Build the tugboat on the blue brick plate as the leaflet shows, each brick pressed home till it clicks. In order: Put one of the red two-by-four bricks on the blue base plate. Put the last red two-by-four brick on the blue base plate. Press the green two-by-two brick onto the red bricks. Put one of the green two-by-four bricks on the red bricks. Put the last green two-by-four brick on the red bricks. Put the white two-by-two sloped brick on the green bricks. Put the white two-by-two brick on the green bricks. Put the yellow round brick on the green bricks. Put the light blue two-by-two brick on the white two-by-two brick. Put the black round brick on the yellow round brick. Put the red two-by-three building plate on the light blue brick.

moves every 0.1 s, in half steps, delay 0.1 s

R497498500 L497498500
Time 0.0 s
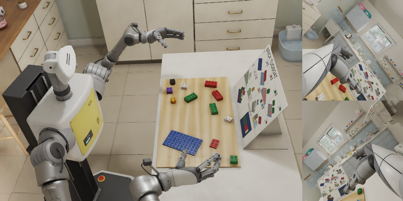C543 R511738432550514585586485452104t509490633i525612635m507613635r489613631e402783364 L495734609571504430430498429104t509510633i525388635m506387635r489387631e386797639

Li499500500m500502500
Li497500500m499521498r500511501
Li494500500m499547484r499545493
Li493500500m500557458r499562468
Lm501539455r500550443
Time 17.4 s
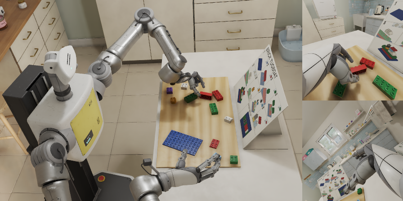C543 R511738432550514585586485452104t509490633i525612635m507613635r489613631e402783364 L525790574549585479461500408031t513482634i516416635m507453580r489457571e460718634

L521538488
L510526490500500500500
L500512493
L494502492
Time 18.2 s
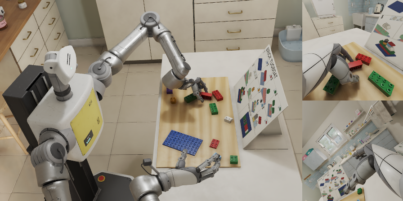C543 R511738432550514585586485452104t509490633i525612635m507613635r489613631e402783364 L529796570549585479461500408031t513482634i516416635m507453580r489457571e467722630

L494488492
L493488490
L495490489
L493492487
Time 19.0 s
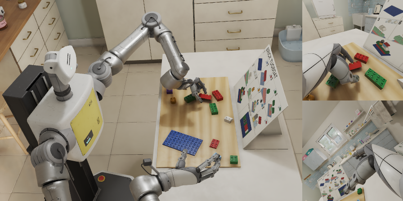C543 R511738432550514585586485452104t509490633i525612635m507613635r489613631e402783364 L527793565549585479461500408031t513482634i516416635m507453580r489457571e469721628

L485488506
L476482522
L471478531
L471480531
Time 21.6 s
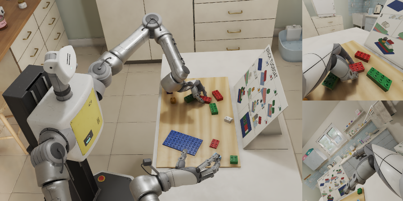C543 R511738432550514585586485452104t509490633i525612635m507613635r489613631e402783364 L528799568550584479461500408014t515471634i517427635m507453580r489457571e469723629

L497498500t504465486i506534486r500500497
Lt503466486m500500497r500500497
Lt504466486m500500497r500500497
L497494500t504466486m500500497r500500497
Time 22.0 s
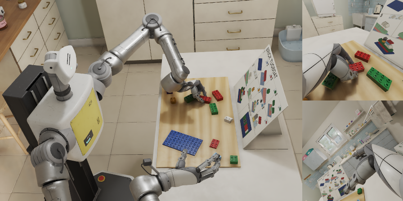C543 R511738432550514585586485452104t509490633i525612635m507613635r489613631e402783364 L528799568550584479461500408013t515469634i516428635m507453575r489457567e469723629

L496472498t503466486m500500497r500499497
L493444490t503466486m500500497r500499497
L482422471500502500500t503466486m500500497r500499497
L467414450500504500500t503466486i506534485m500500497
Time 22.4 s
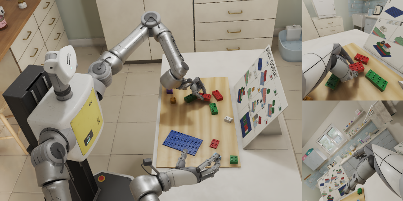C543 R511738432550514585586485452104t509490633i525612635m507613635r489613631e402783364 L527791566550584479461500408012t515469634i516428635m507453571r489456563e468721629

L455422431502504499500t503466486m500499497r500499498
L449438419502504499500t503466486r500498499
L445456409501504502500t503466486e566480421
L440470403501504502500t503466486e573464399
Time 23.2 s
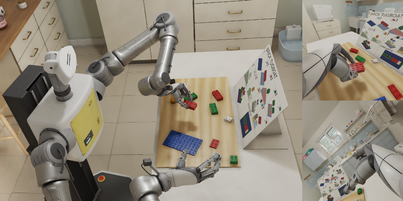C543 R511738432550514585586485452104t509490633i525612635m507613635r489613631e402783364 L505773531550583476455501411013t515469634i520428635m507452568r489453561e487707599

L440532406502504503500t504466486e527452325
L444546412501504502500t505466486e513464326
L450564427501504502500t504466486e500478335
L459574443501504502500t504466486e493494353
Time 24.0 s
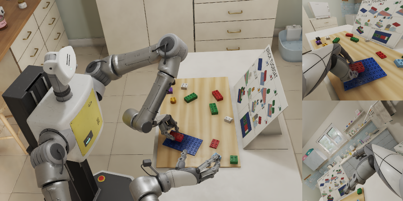C543 R511738431550514585586485452104t509490633i525612635m507613635r489613631e402783364 L488795505548584475452502413013t515469634i517428635m507452568r489453561e493699540

Lt504466486
L498498501t504466486
Lt504466486
Lt504466486
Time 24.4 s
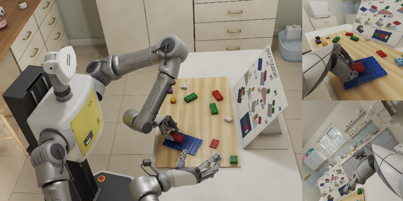C543 R511738431550514585586485452104t509490633i525612635m507613635r489613631e402783364 L488795505548584475451501413013t515469634i517428635m507452568r489453561e493700539

L501500504t504466486
Lt504466486
Lt504466486
L500498503t504466486
Lt504466486
Lt504466486
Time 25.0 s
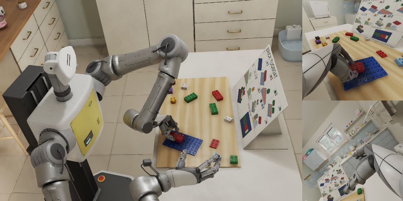C543 R511738431550514585586485452104t509490633i525612635m507613635r489613631e402783364 L489795505547584475451501413013t515469634i517428635m507452568r489453561e493700540

L498502501t504466486
L497504500498496501500t504466486
L497506500497496502500t504466486
L498506501t504466486
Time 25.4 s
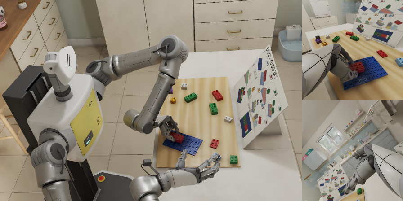C543 R511738431550514585586485452104t509490633i525612635m507613635r489613631e402783364 L488796505547584475453500412013t515469634i517428635m507452568r489453561e494701540

L500504503t504466486
L501502502t504466486
Lt504466486
L501502504t504466486
L500502507t504466486
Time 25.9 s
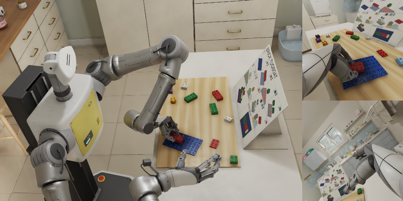C543 R511738431550514585586485452104t509490633i525612635m507613635r489613631e402783364 L489796505547584474453500412013t515469634i517428635m507452568r489453561e494702540

L497502507t504466486
L495500504t504465486
L494500502t504466486
L494500499t504466486
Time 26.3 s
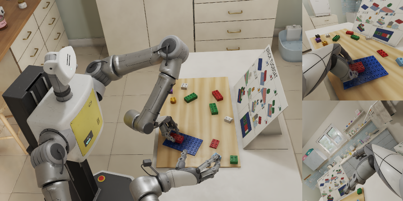C543 R511738431550514585586485452104t509490633i525612635m507613635r489613631e402783364 L488797505547584474453500412013t515469634i517428635m507452568r489453561e494702540

L498500497t504466486
L499502498t504466486
L500508503t504466486
L501516504t504466486
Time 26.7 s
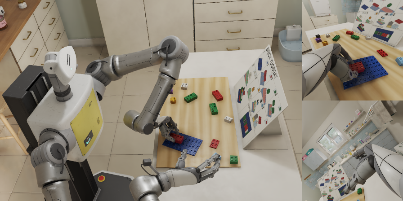C543 R511738431550514585586485452104t509490633i525612635m507613635r489613631e402783364 L488797505547584475453500412013t515469634i517428635m507452568r489453561e494702539

L501524504t504466486
L501526504t504466486
Lt504466486
Lt504466486
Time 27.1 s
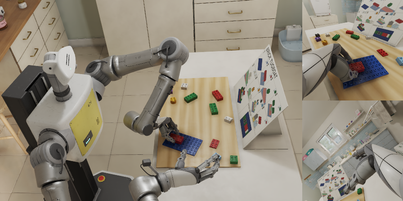C543 R510738431550514585586485452104t509490633i525612635m507613635r489613631e402783364 L488798505548584474453500412013t515468634i517428635m507452568r489453561e495703539

Lt504466486
Lt504466486
L501516504t502482495i502518495
L501506504t500499500i500500501
L500502503t500501500i500499500
L500500503
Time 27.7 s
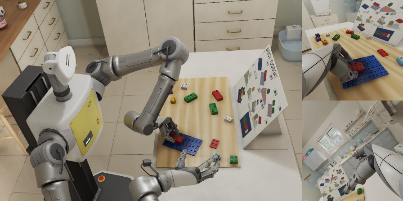C543 R511738431550514585586485452104t509490633i525612635m507613635r489613631e402783364 L488798505548584474453499412014t515470634i517427635m507452568r489453561e495703540

L498498504i500500499
L498494504t500500499i500499500
L498482504t499504500i500495500m500500501
L500462503t498510500i500490500m500501506r500502505
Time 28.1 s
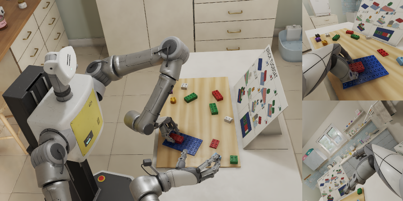C543 R511738431550514585586485452104t509490633i525612635m507613635r489613631e402783364 L488797505547585474453500412017t515472634i517425635m507452568r489453561e494703540

L512456521500504500500t498512500i499489500m500502508r500503507
L533464550500512500500t499508500i500494500m499501508r500503507
L550478577499518498500i499499500m499500506r500501505e488462624
L560484590499522498500i500501500r500500503
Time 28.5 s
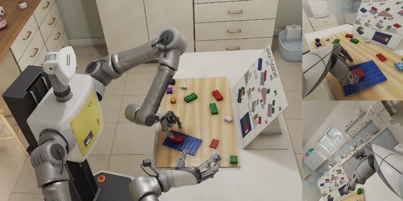C543 R511738431550514585586485452104t509490633i525612635m507613635r489613631e402783364 L492790509546585473450500414033t513483633i517414635m507453576r489457567e493696551

L559488593499524498500m500500502r500500502
L561492592499524498500
L561494592499524498500m500500501r500500501
L562496593500524497500e420506663
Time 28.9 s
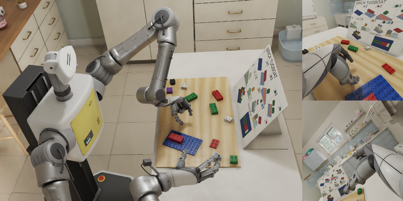C543 R511738431550514585586485452104t509490633i525612635m507613635r489613631e402783364 L505788527541584464435499424034t513484634i516415635m506453579r489457571e486691585

L562496593500524497500e407524663
L561496592499524498500e398550657
L562498593499524498500e395564642
L562500593499524498500e398564612
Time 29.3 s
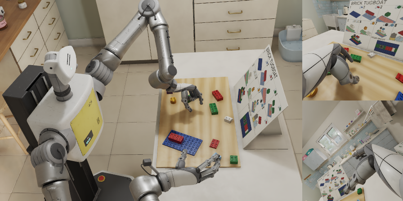C543 R511738431550514585586485452104t509490633i525612635m507613635r489613631e402783364 L517787546534584457423499436034t513484634i517415635m506453580r489457571e467696619

L565500594499526498500e409556585
L564500592499526498500e428538557
L563498591498524497500e446528539
L561498584498522497500
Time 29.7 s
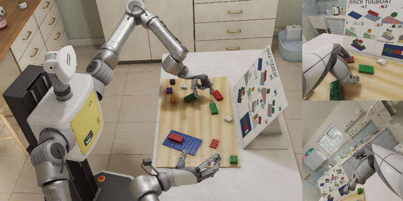C543 R511738432550514585586485452104t509490633i525612635m507613635r489613631e402783364 L531788564525584452412499452034t513484634i517415635m506453580r489457571e448707638

L553498578498520497500
L543498560498516497500
L528496539498510497500
L513496518
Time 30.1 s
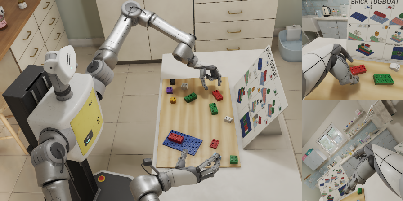C543 R511738432550514585586485452104t509490633i525612635m507613635r489613631e402783364 L541788580519583447406499465034t513484634i517415635m506453580r489457571e442711642

hold
hold
hold
hold
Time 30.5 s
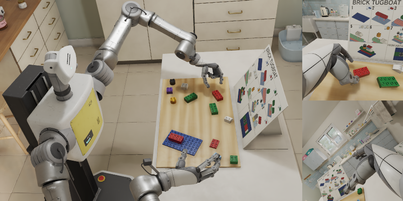C543 R511738432550514585586485452104t509490633i525612635m507613635r489613631e402783364 L543788582519582447406500467034t513484634i517415635m506453580r489457571e442711642

L496498498
L495498496
hold
hold
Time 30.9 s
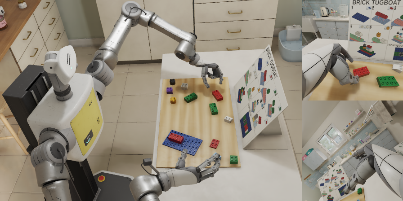C543 R511738432550514585586485452104t509490633i525612635m507613635r489613631e402783364 L543788582519582447406500467034t513484634i517415635m506453580r489457571e442711642

hold
L504518482t501498500i500503500
L510538466t501496500i500505500
L512546462e556500472
L509538469t501497500i500504500e545510480
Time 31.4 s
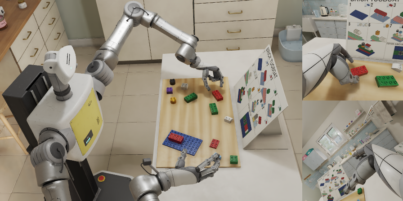C543 R511738432550514585586485452104t509490633i525612635m507613635r489613631e402783364 L544792578519582446406500467030t513482634i517418635m506453580r489457571e447711640

L503524483t500497500i499504500e531506485
L498510494i499504500e517500490
Lt501497500i500504500e510500493
Lt500497500i500504500
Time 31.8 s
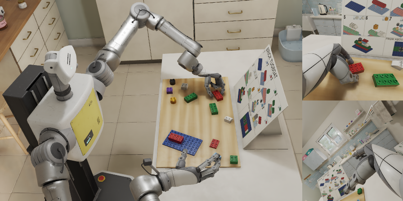C543 R511738432550514585586485452104t509490633i525612635m507613635r489613631e402783364 L546798574518582446406500467025t514479634i516422635m506453580r489457571e453711637

Lt500497500i500504500
Lt501497500i500504500
Lt500497500i500505500
L499498498t500497501i500505500
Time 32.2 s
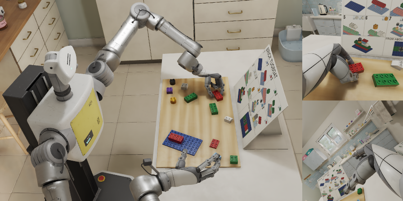C543 R511738432550514585586485452104t509490633i525612635m507613635r489613631e402783364 L546798574519582446406500467019t514475634i516426635m506453580r489457571e453711637

Lt501497501i500502500
Lt500494499i501507498
Lt502480494i503520493m500500497r500500497
Lt503468488i505532487
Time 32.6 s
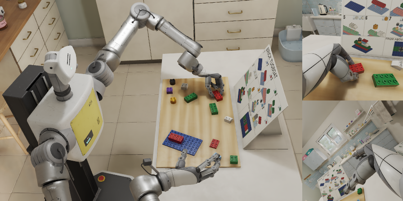C543 R511738432550514585586485452104t509490633i525612635m507613635r489613631e402783364 L546798574519582446406500467016t515473635i517429636m507453580r489457571e453711637

Lt504465486i506533485m500500496r500500497
Lt504465486i505535484m500500497r500500497
Lt504466487m500500497r500500497
Lt504466487m500500497r500500497
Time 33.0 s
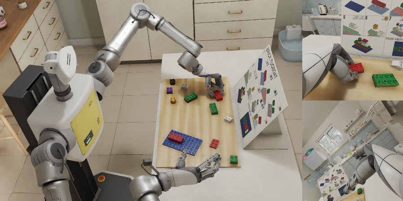C543 R511738432550514585586485452104t509490633i525612635m507613635r489613631e402783364 L546798574519582447406500467013t515471634i517430635m507453575r489457567e453711637

Lt504465487m500500497r500499497
Lt504465486m500500497r500499497
Lt504465486m500500497r500499497
L497494500t504465486m500500497r500499498
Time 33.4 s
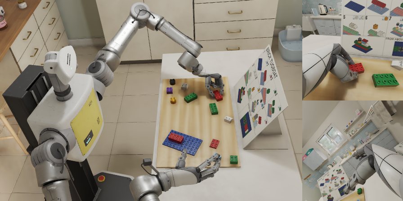C543 R511738432550514585586485452104t509490633i525612635m507613635r489613631e402783364 L546798574519582447406500467014t515472634i517431635m507453572r489456563e453712637

L495476496502498499500t504465486m500499498
L491456487500496500500t504465486m500499498r500498499
L476444460500488500500t504465486m500499499
L462442434501480502500t504465486m500499499
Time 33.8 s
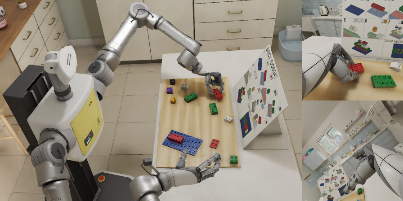C543 R511738432550514585586485452104t509490633i525612635m507613635r489613631e402783364 L545794573520583447406500466014t515471634i517430635m507452568r489454561e451711638

L454448415501476502500t504465487
L450460406500474500500t504465487
L446472401500474500500t504465486e566474448
L443478400500474500500t504465486i506534485e582470429
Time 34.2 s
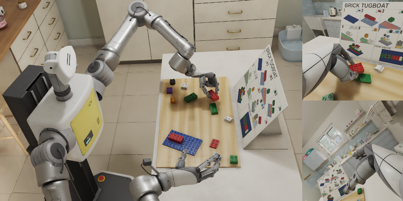C543 R511738432550514585586485452104t509490633i525612635m507613635r489613631e402783364 L537784558527583451413499451014t515471634i517431635m507451567r489453560e454708635

L444484398501474502500t504465486e596470407
L444490398501474502500t504465486e602472388
L443496396501474502500t504465486e603478369
L443500396500474500500t504466486e599484353
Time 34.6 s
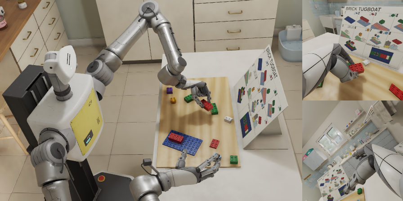C543 R511738432550514585586485452104t509490633i525612635m507613635r489613631e402783364 L526781538536583457424499435014t515471634i516430635m507451567r489453560e472702618

L444506398501474502500t504466486e589494340
L444510398501474502500t504466486e576504332
L444516398501474502500t504466487e564516328
L444524402500474500500t504466487e549528332
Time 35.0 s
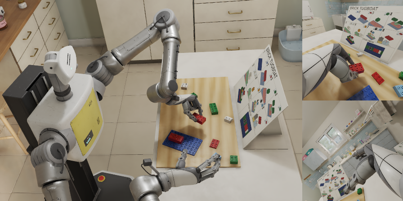C543 R511738432550514585586485452104t509490633i525612635m507613635r489613631e402783364 L515781517543583464438499422014t515471634i516430635m507451567r489453560e490700586

L450538413500476500500t504466487e530526340
L457548427498478501500t504466487e509510351
L474548457498486501500t504466487e497500396
L488542484500494500500t503466487e499510444
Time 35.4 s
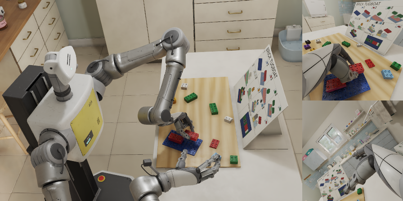C543 R511738431550514585586485452104t509490633i525612635m507613635r489613631e402783364 L505789499549583473453499412014t515471634i516430635m507451567r489453560e496703552

L497524502t503466487e503512483
L499508506t503466487
Lt503466487
Lt503466487
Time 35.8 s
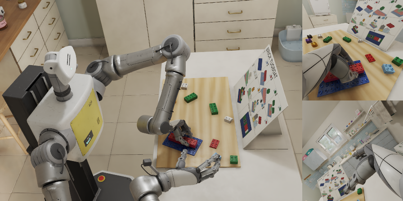C543 R511738432550514585586485452104t509490633i525612635m507613635r489613631e402783364 L504795497550583474456499410014t515471634i516430635m507451567r489453560e496704545

Lt503466487
L498498501t503466486
L500498503t503466486
Lt503466487
Lt503466487
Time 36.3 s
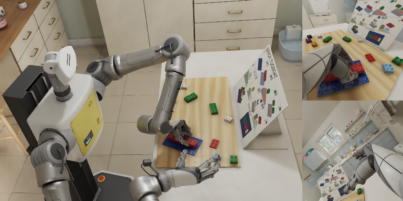C543 R511738431550514585586485452104t509490633i525612635m507613635r489613631e402783364 L504795496550583474455499411014t515471634i516430635m507451567r489453560e496704545

Lt503466487
Lt503466486
Lt503466486
L496502505t503466486
L494506509500502500500t503466487
L491506509t503466487
L495504506t503466487
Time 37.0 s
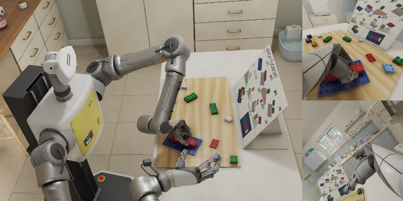C543 R511738431550514585586485452104t509490633i525612635m507613635r489613631e402783364 L503795497549583474455499411014t515471634i516430635m507451567r489453560e496705545

L500502503t503466486
L503502500t503466486
Lt502466487
L501500504t502466487
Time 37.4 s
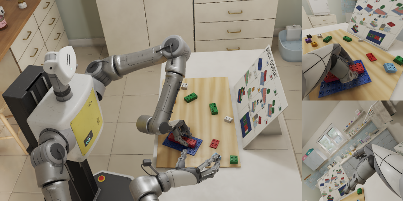C543 R511738431550514585586485452104t509490633i525612635m507613635r489613631e402783364 L503796497549583474455499411014t515471634i516430635m507451567r489453560e496705545

L499502506t502466487
L496502505t502466487
L495500504t502465487
L496500501t502466486
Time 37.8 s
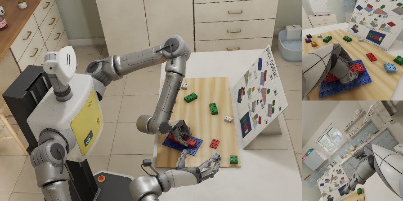C543 R511738431550514585586485452104t509490633i525612635m507613635r489613631e402783364 L503796498549583474454499411014t515471634i516430635m507451567r489453560e496705546

L494500499t502466486
L498500497t502466486
L499502498t502466487
L500508500t502466487
